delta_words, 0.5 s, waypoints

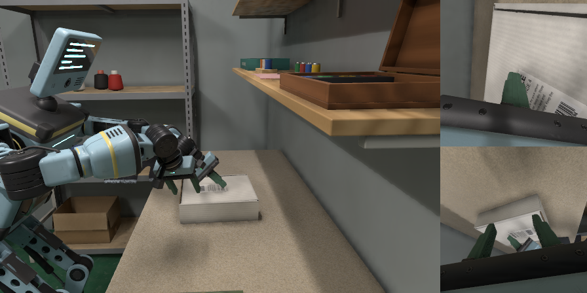R -109 386 899, 23 86 46, -97 15 20, 64. L 4 460 1121, 70 71 4, -71 71 -5, 0. Base. Camera 561, 0 27 96, 100 1 0

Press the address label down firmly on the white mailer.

R left 22 up 8 near 20 tipnear 7 cw 1 tipright 2 open 6 L right 6 down 14 tipaway 0 open 1 B500500500
